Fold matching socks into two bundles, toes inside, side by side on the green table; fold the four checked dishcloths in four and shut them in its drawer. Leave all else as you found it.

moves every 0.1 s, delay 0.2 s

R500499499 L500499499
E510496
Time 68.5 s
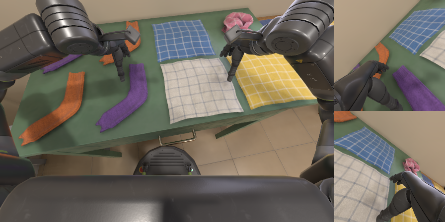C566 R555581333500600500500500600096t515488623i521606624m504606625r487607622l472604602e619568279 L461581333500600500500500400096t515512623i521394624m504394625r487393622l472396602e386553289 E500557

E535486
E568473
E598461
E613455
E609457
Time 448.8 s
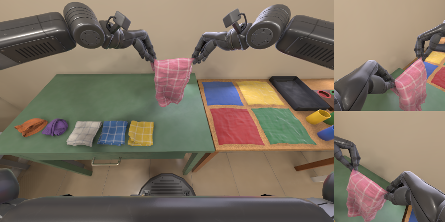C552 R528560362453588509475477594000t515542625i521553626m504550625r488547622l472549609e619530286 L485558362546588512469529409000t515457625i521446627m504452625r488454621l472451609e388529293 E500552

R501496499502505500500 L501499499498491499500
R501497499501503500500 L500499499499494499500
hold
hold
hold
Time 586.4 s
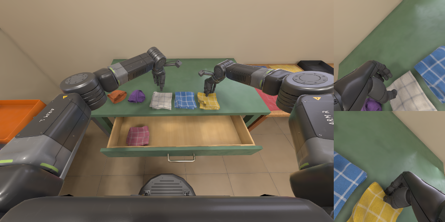C552 R565634390500597474499526597000t515535625i522549625m502548626r488547622l473549609e593555310 L492618389499598479496479402035t515478625i521429626m504428625r488428621l472426609e437561318 E500552

hold
R499502497
hold
R500501497
Rm503490495
hold
R499501498
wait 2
R499497498
R499493497
R499488497
R499485498500500499500
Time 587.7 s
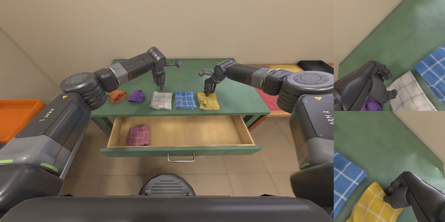C552 R565633389500597474499526597000t515535625i522549625m503549627r488547622l473549609e594554309 L492618389499598479496479402035t515478625i521429626m504428625r488428621l472426609e437561317 E500552

R499483497
R499484496
R500485496
R499486495
R499486495
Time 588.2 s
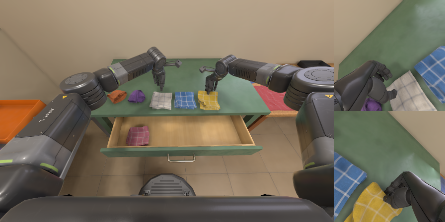C552 R565627388501597474499526597000t515535625i522549625m503549627r488547622l473549609e596550308 L492618389499598479496479402035t515478625i521429626m504428625r488428621l472426609e437561318 E500552

R499489495
R499492497
hold
hold
hold
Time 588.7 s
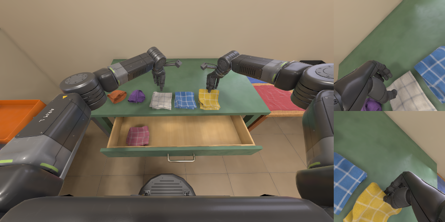C552 R565622387501597474499526597000t515535625i522549625m503549627r488547622l473549609e598548307 L492618389499598479496479402035t515478625i521429626m504428625r488428621l472426609e437561318 E500552

R499492496 L499500499500499500500r500499500l500499500
R498485493 L499501499
R499480491e507487494 L499501499500499500500
R499479490e506485495 L499501499499499500500
R499478489500500501500 L499502499
R500478489 L499503499499499499500
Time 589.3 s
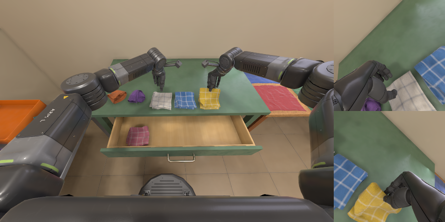C552 R565616384501597474499526597000t515535625i522549625m503549627r488547622l473549609e601544305 L492619390499598478497478402035t515478625i521429626m504428625r488427621l472426609e438562318 E500552

R502475488500499500500 L500503499500498499500
R503473487501497500500 L500503499
R506473486501493500500 L499504499
R509477485501491500500 L499503499500499500500
R511485484501489500500 L499503499
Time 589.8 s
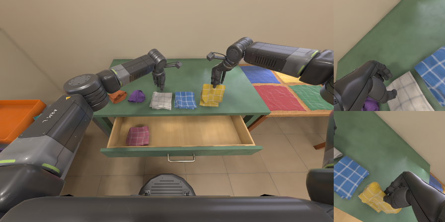C552 R567604379501597475494525597000t515535625i522549625m503549627r488547622l473549609e607538299 L492621390500597477499477403035t515478625i521429626m504428625r488427621l472426609e438563317 E500552

R513492484500488500500 L499503499
R515496484500486500500 L499503499
R516498483500485500500 L499502499
R518499482500484500500 L499501499
R519498482500484501500e515502482 L499501499
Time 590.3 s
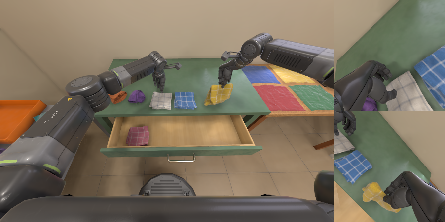C552 R574600371507597477473524593000t515535625i522549625m503549627r488547622l473549609e616538291 L492624390500597477500477403035t515478625i521429626m504428625r488427621l472426609e439564317 E500552

R521498482500482501500 L499502499
R522498482500481500500
R523499481500481500500 L499501499499500500500
R523498481501481500500 L499501499
R524499481500480500500 L499502499
